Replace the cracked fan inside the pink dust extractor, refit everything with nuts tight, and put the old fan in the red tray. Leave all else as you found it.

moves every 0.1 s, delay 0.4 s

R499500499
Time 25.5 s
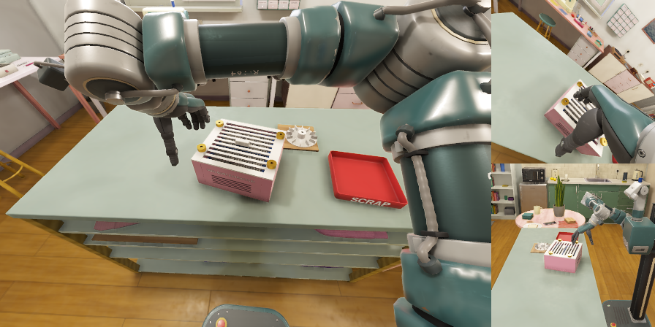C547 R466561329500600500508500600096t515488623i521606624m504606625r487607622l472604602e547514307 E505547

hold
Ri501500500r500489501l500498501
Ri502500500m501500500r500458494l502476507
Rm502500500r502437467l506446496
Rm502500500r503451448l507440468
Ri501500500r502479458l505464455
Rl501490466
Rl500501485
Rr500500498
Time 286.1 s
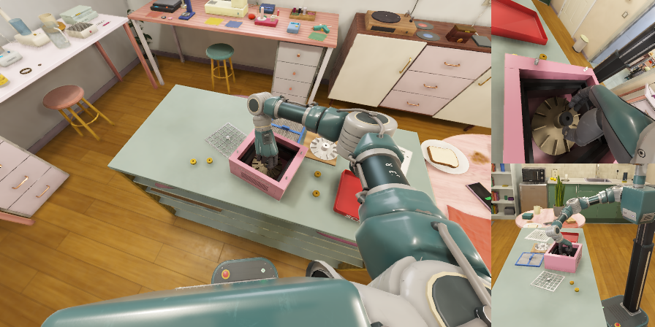C558 R522646349500600500524500403040t515519624i523574625m507574625r490540566l478539560e566575318 E495558

R499498499500521500500
R499498499500529500500
R500498499499530500500
R500499498499524500500e513501494
R499499499500514500500
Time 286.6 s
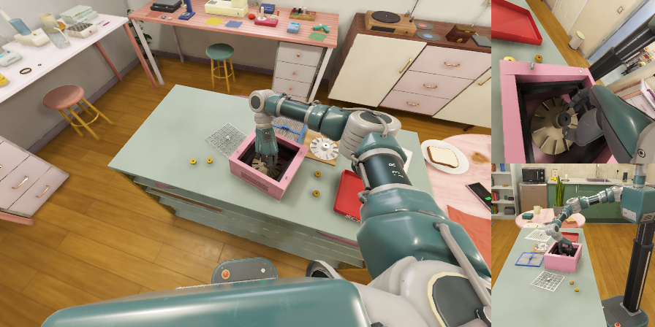C558 R522644350500600500512500401039t515519624i523574625m507574625r490540566l478539560e568575317 E495558

hold
hold
hold
R500503500
R500506502
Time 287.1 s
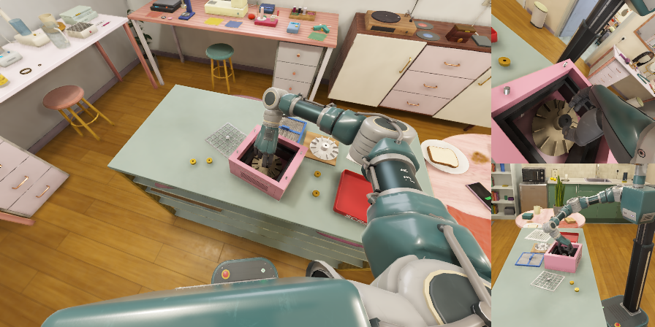C558 R522644350500600499472500404039t515519624i523574625m507574625r490540566l478539560e574576314 E495558

R499507501
R499507500
R499506498
R499503498
R499501499
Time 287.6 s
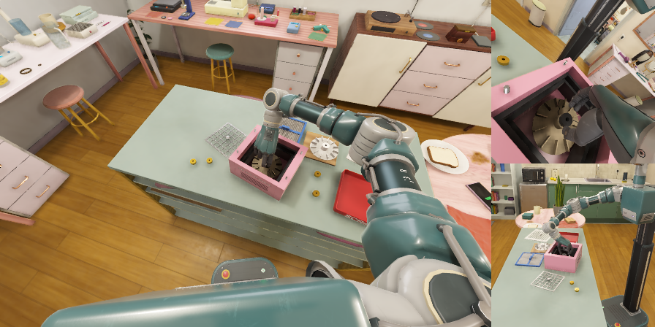C558 R522645351500600500472500404039t515519624i523574625m507574625r490540566l478539560e573577315 E495558

Rt500502500i500498500m500498500
Rt500504500i500496500m500495500
hold
Rt500503500i500496500m500495500
Rt500503500i500496500m500495500
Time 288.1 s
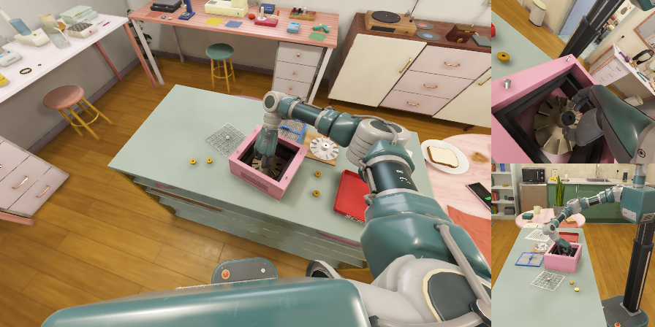C558 R522648350500600500472500404039t515520624i523574625m507574625r490540566l478539560e572578314 E495558

Rt500503500i500496500m500495500
Rt500499500i500496500m500495500
Rt500498500i500496500m500495500
Ri500496500m499500500
Ri500496500
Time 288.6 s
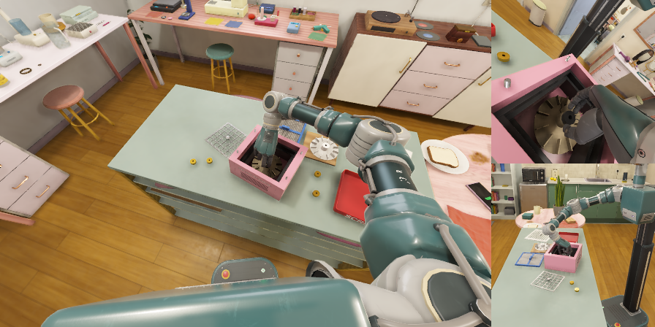C558 R522648350500600500472500404029t515523624i523568625m507567625r490540566l478539560e572578314 E495558

Rt500504500i500500499m500498499
Rt500508499i500498499m500495499r500501498l501501498
Rt500506499m500496499r500500497
Rt500504499i500498500l501500497
Rt500504499r500500497l500500498
Rt500506499i499497499m500496498r500500497l500500498
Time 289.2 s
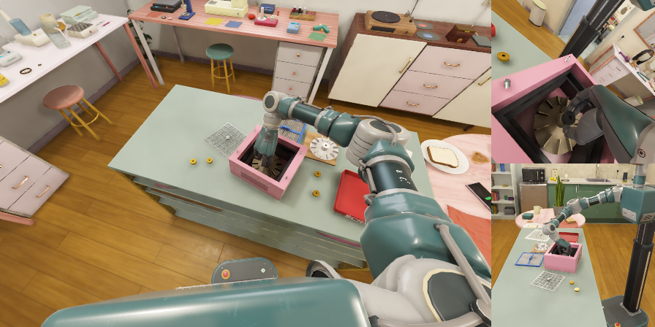C558 R522648350500600500472500404025t515524624i524564625m506563625r490540566l478539560e572578315 E495558

Rr500500497l500501498
Rm500495499r500501497l501501498
Rl501501498
hold
hold
R500499499501486500500r500501499l500500499
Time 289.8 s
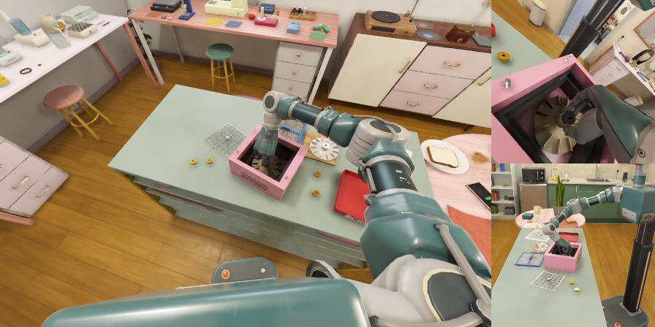C558 R522648350500600500472500404023t515525624i524564625m506562625r490540560l478540555e572578314 E495558

R500498499501474500500
R499498499500479500500
R500499499500489500500
R501499499500484500500
R501499499500475499500i500496499
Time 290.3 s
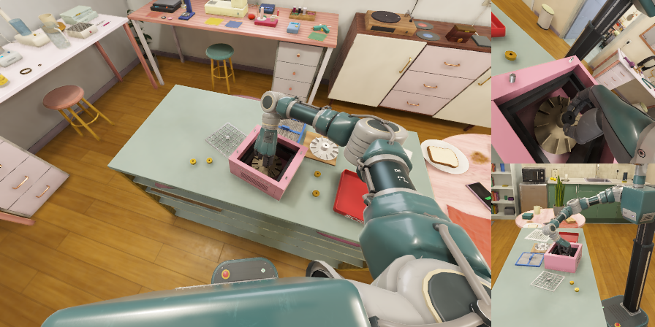C558 R522647350500600500490500400023t516524624i523564625m506562626r490541558l479541553e569577316 E495558

R500500499500481499500t500507499m500496498r500501499e489494506
R500500499501492499500i500495499l500501499
R501498499t499508498r500501498
R501497500500500500500
R500497500i499495499l500500499
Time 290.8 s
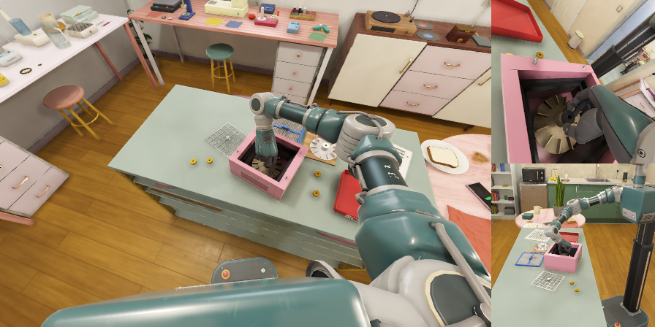C558 R523647350500600499522500403021t516526624i524564625m506560625r490542558l479541552e565576318 E495558

R500496500t499507498
hold
Rt500505499
Ri499496499r499500501l501500501
Rt501504499m500497499
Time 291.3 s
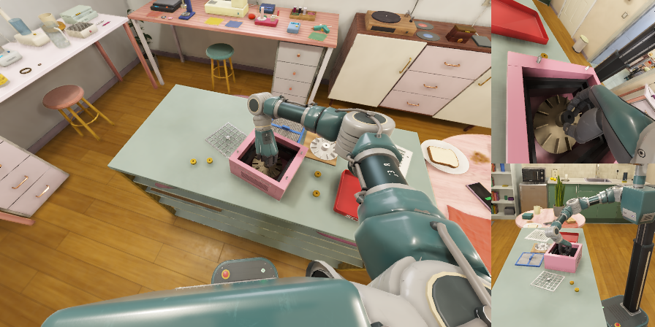C558 R523647350500600500524500403021t515526624i524564625m506561625r490543556l478542551e565575318 E495558

Rt501506499r500500501
Rt501507499m500496499
Rt501508499i500495499r500500499
R499499499m500496498l500500499
R499498499t501504499i499496499m500497499
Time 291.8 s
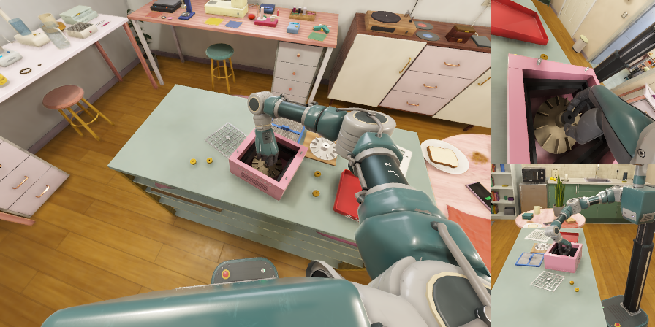C558 R523646351500600500524500403022t514526624i523564625m506561625r490543557l478542552e565575318 E495558

Rr500500501l500499500
R500498499
Rt502505499l501500501
hold
Rt502506499
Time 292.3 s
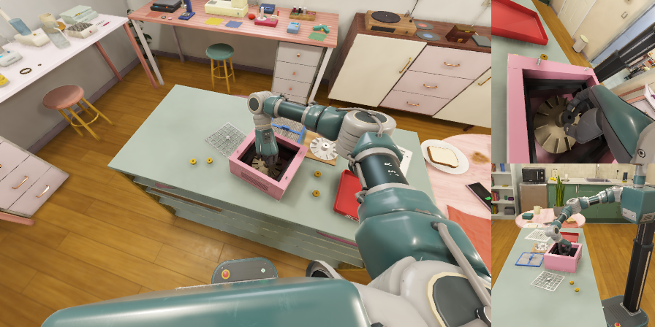C558 R523646351500600500524500403022t514525624i524564626m506561625r490542556l478542551e565575318 E495558

Rt501507499m500496499
R499500499t501506499m500497499r500500499
R499502499t500502500i500499500m500499500r500500499
R499504499t500499500i500501500m500501500r500500501
R499504499t500498500i500501500m500502500r500500501
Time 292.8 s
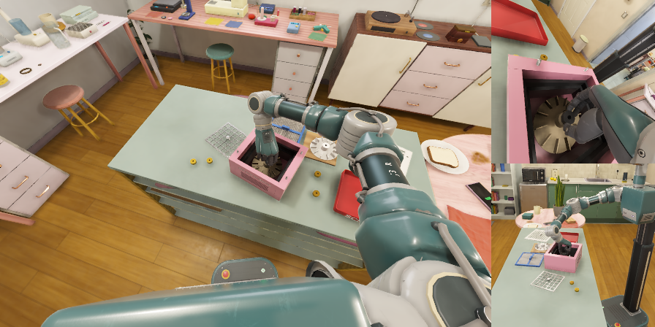C558 R523646351500600500524500403022t515526624i523564626m506560625r490543558l479541552e565575318 E495558

R499502499500504500500t500498500i500502500m500502500
R499500499500523500500t500497500i500502500m500502500
R499500499500543500500t500496500i500506500m500506500r500499501l500499501
R500500498500554500500t500498500m500508500r500498503l500498504e531507485
R499499498500556500500t500501500r500498504l500499503
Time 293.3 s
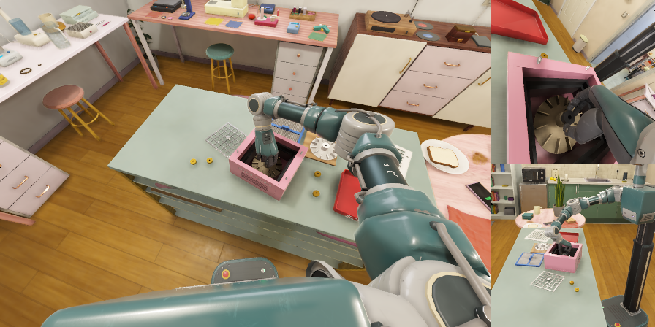C558 R523647351500600500522500402026t515524624i524566626m506563626r490543558l479542552e565576318 E495558

R498499499500556501500t500501500r500498504l500500503
R498499499500556501500t500501500r500499503l500500503e542503472
R499499500500557501500r500500502l500500502
R499499500500556501500r500500502l500500502
R498499499500552501500r500500502e534493472
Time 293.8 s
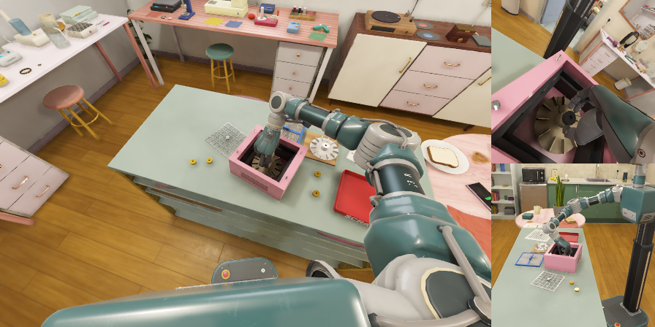C558 R522648350501600500444500417035t515522624i524571626m506571626r490540562l478540555e577579312 E495558

R498499499501547501500
R499499499501543501500l501499501
R499500498500539501500
R498499498500537501500e509505486
R498499498500537501500e505520482
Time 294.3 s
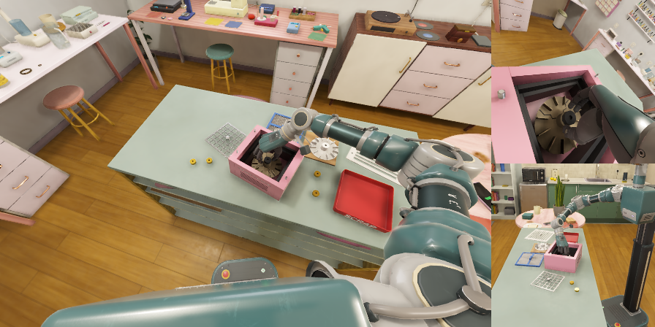C558 R522648351501600500401501511035t515522624i524572626m506572626r490540565l478540559e599577295 E495558

R499499499500539500500e499533479
R500499500500541500500e492542479
R500500501500546500500e483547482
R501500500500553500500
R501499500500556500500
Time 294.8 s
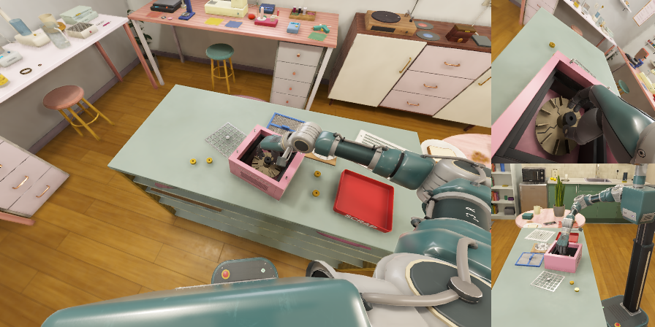C558 R522648351500600499431501573035t515522624i524572626m506572626r490540566l479539559e604583286 E495558

R500499500500557500500t500501500i500497500m500498500
R499500500499557499500t500505500i500494500m500494500
R499500499499556499500i500494500e447528516
R499500498499540499500t501500500i500493500m500494500
R499500498499519499500t501499500i500493500m500494500
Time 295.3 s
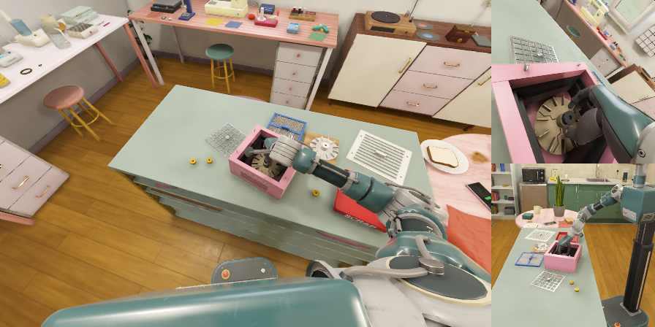C558 R523648352499600500519500598034t515522624i524571626m506571626r490540566l479539559e589605283 E495558

Ri500493500m500494500
Ri500498499m500496499
Rt500507499i499497499m500498499r500501500
Rt501512498i499495498m500497498r500501498l500500498
Rt501514497i499493498m500495497r500500497
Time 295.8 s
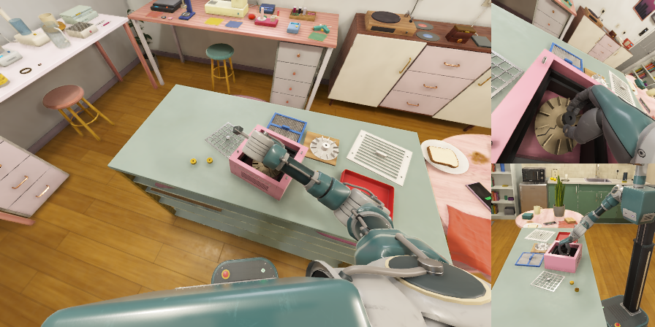C558 R523647351499600500570500572025t515522625i524562626m506562626r490540566l479539559e574613287 E495558

R498500499500484500500t501511497r500500497l501500497
R498500499501461500500t501510498r500500497
R498499498501447500500r500500497l501501498e551472488
R497499498501444500500t498509498m500497499r500500497l500500498
R495499498501443500500r500500497l500500498
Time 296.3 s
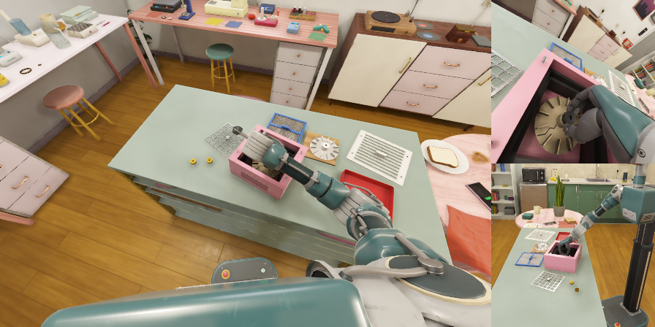C558 R523648351500600499563501578022t515525624i524562626m506562625r490540563l479539557e576613286 E495558

R494499498501443500500t494508498i498490497m500499500l500500498
R493499497500447500500t498507498r500501498l500501498e528457506
R495499496500452501500l500501498e521450516
R497499497500456501500i499492498m501494498r499501498e512452521
R501499499500461500500i500497499l500501499e504463520
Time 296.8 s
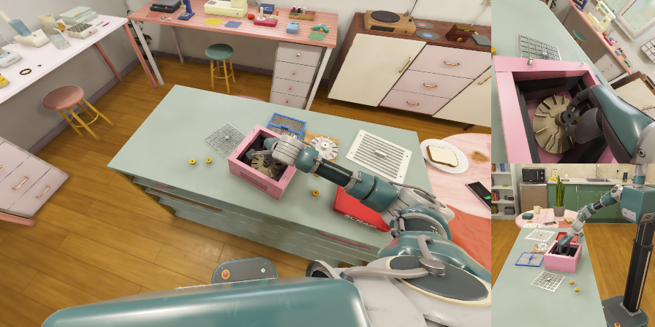C558 R522648351501600500468501595021t516526624i524564626m506561625r491540559l479539554e598596281 E495558

R502499500500464500500r500501499l500501499
R501499501500465500500t495508498r500502499
R501499501500461500500
R501499502500457500500t491506498
R500499503500453500500e475505524
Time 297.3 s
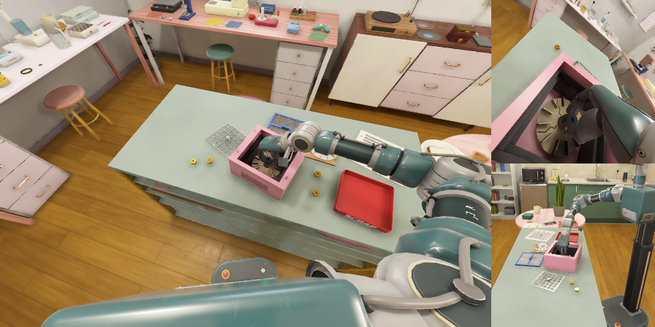C558 R522648350501600500411501545019t519526624i524558625m507563626r490541557l478541551e603577291 E495558

R500499502501448499500
R499499500501444499500
R499498500500443499500e456500533
R498498501500443499500
R499498499500443499500
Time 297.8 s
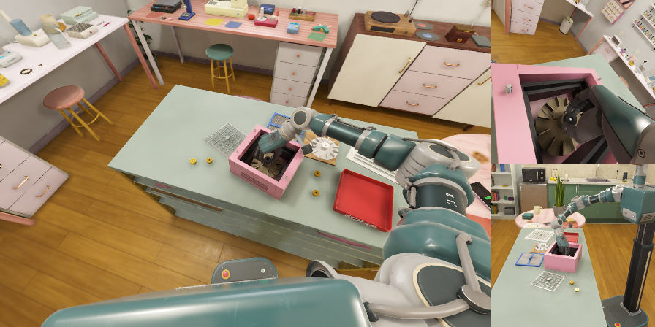C558 R522648350500600501406500467020t521526624i524560625m506563626r490543556l478541551e593579301 E495558

R500498498500442498500e458493523
R501498498500442498500i499492498m500499499
R502498499500453498500
R502498500500475499500t502506499i498491497
Rt502506500i498492498
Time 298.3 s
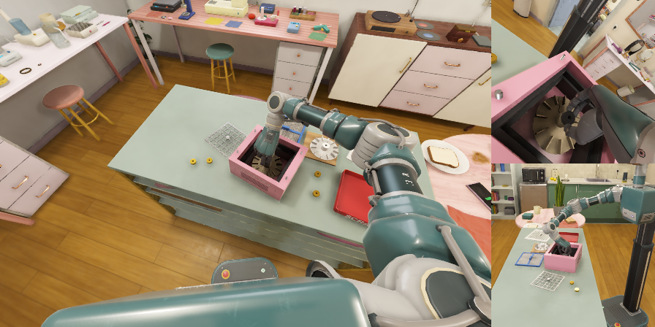C558 R522648350499600501481500402022t513525624i525563626m506559625r490543556l478541551e572578314 E495558

R500497499500499499500t502507499
R500496500t502508499
R500496500i499492497
Rt503508498
hold
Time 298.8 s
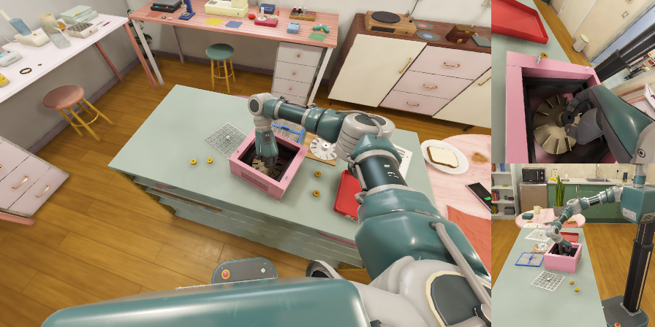C558 R523647350499600500524500403021t512525624i524562626m506560625r490543556l478541551e565576318 E495558

R499498499
Rt505509499
hold
Rt505506499i498494498m500500501
Rr500500501l500500501
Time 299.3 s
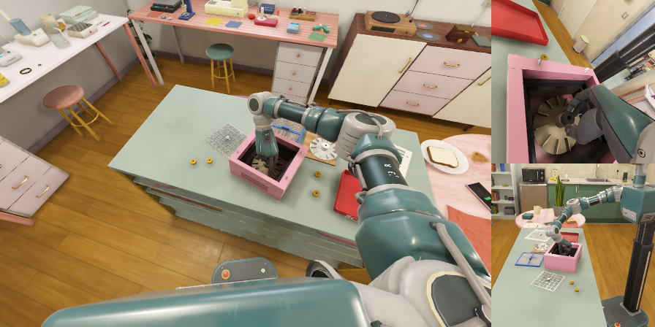C558 R523646350500600500524500403021t512525624i524562626m507560624r490543556l478541551e565576318 E495558

R500500499t502503499i499496499
R500502499t499501500i501499500m500500499r500500499l500500499
R499503499t499500500i501500500r500500499l500500499
Rt499499500i500501500m500502499
R499501499500510500500t500498500i500502500m500502500
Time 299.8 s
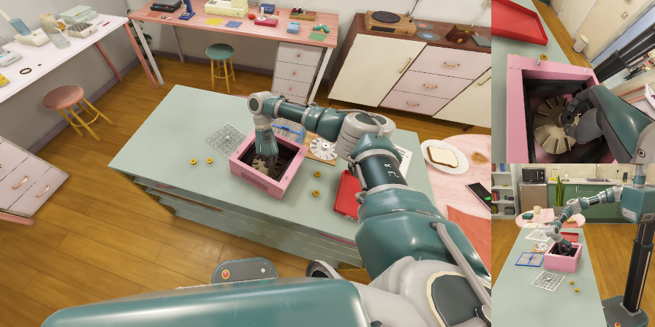C558 R523646350500600500524500403022t514525624i524562626m507561625r490543557l478541552e565576318 E495558

R499500498500532500500t500497500i500503500m500503500e514503494
R499500498500549500500t501496500i500508499m500508500r500498502l500500502
R499499499500556501500t502499500m500507500r500498506l501499503
R499499499500557501500t502501500i499505500m500505501r500499506l501498506e539505479
R499499499500556501500i499501500r500500504
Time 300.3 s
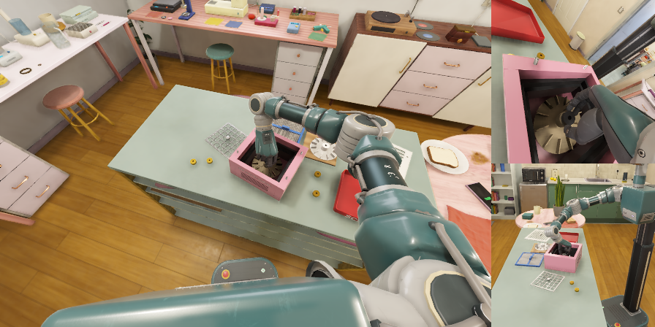C558 R523647350500600500513500401026t513523624i525564626m507563625r490543556l478541551e566577318 E495558

R498499500500556501500r500500502l500500503
R498499500500557501500r500500502l500500502e541499469
R499499500500555501500r500500502
R499499499500550501500r500500502
R499499499501546501500r500500502l501500501
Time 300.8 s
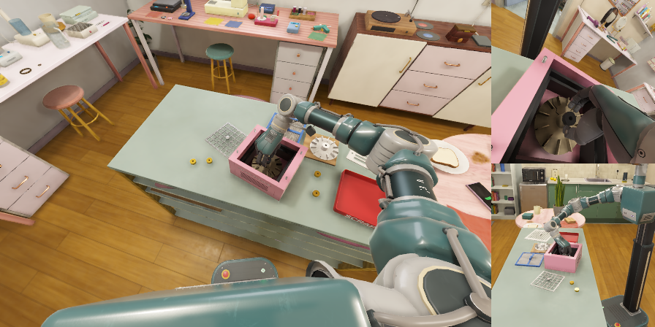C558 R522648350500600500423500437035t515522624i524572625m507571625r490541562l478539557e583579308 E495558

R499499499501541500500
R499499498500538501500
R498499499500536501500e508508485
R498500498499537501500e503525481
R499499499500540500500e497537479
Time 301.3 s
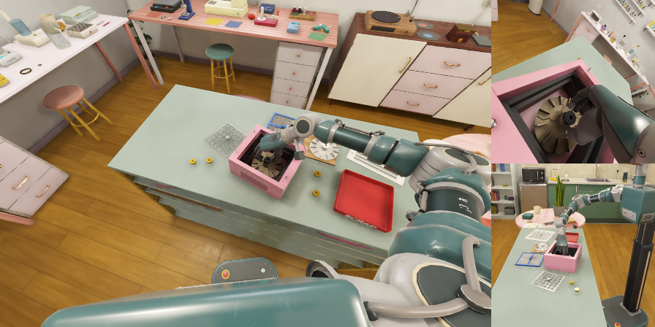C558 R522648351501600500405501531034t515522624i524571625m507571625r490541566l479539559e602576293 E495558

R500499500500543500500e488546479
R501499501500549500500
R502500501500555500500
R500499501500557500500
R500500499500557500500t500503500i500497500m500496500
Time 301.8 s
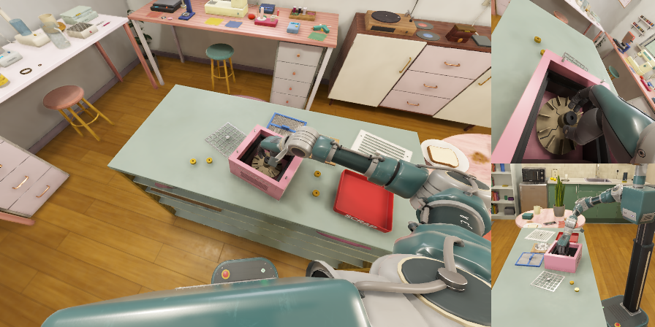C558 R522648351500600499448501586034t515522624i524571625m507571625r490541566l479540559e602590283 E495558

R500500499499557499500t500505500i500496500m500495500
R500500498499552499500i500496500m500494500
R499500498499532499500t500504500i500496500m500494500
R499500498499512499500t500499500i500496500m500494500
Ri500496500m500499499
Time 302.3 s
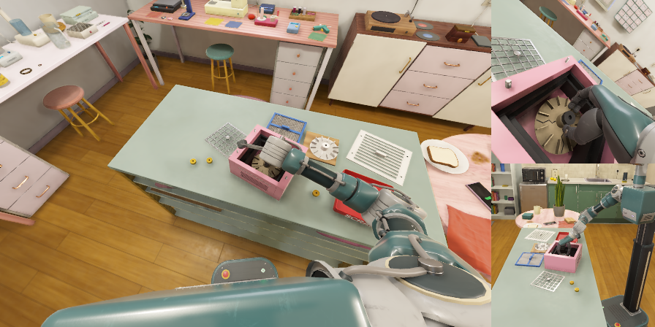C558 R523647351499600500546501589029t515524624i524569625m507568626r490541566l479540559e582610285 E495558

Ri500495500
Rt500503500i500500499m500498499
R498500499500500499500t501508499i500499499m500495499r500500499
Rt501511498i499497499m499494499r500500497l500500497
Ri499495499
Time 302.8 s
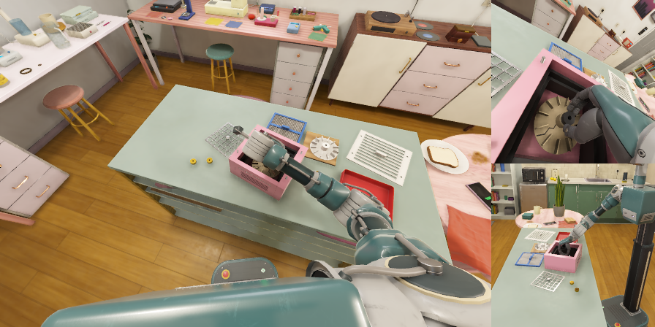C558 R523647351499600500570501572025t515524624i524564625m507563625r490541566l479540559e573614286 E495558

R498499499500495500500t501507498i499496499r500500497
R498499499500475500500r500500497l500500498
R497499499500454500500l500501498e545477490
R497499499501444500500t499506499r500500497l500501498
R496499499501443500500t496507499i500495499l500501498
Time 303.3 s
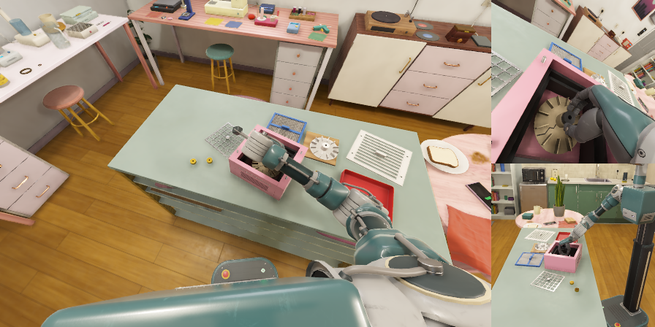C558 R523647351500600500568500573022t515526624i524564625m506562625r490541563l479540556e574613287 E495558

R497500498501444500500t494508498m501495498r500501497l500501498
R496499498500445501500t496507498m501496498l500501498
R495499497500449501500t497507498l500501498e525458508
R493499496500453501500t498508498i499493498r499501499e517454518
R492499494500457501500t501506499r499501499e509456522
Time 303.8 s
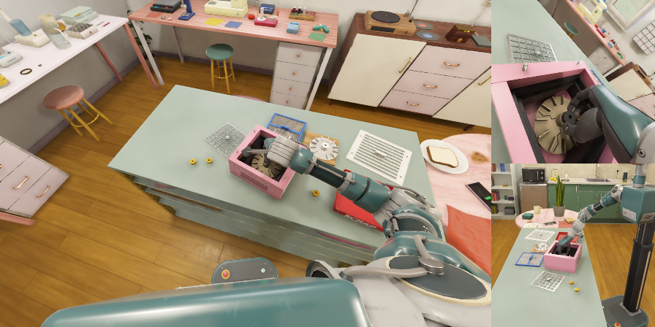C558 R522648351502600500480501598021t516527624i524565625m505561625r490541558l478541553e596599281 E495558

R497499496500461501500t503507499e502468519
R498499497500463501500t502509498i499496499r500501499e495486515
R498500496499462500500t499509498i499497499m500495498
R498499498500459500500t498506498i499500500m500496498
R498500499500455500500t497507499m500495498r500500501
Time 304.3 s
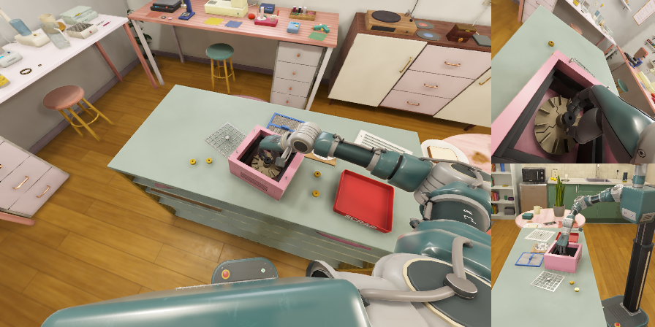C558 R522648351501600500414501552022t515525624i524563625m506562625r490542557l478542551e603578289 E495558

R499500499500450500500t495508498i500499500l501499501
R499500497500446499500t496510498i500497499e464504531
R499499496500444499500r500500499
R499498498501443499500l500501499
R498499499500442499500t493510498i500499500m500495498e456492529
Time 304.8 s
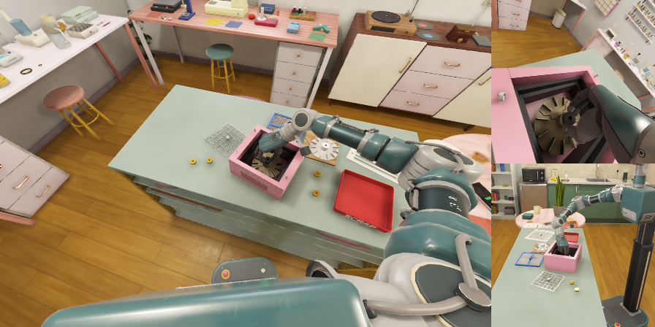C558 R522648351500600500401500486022t516525624i523564625m506561625r490543557l478542551e597579296 E495558

R499500498500442499500i500498500r500501499
R501499497500443499500e463489521
R502499497501446498500t499509498i499496499m501497499
R501499498501464498500t501510498i499495499
R501499499500484499500m500498500
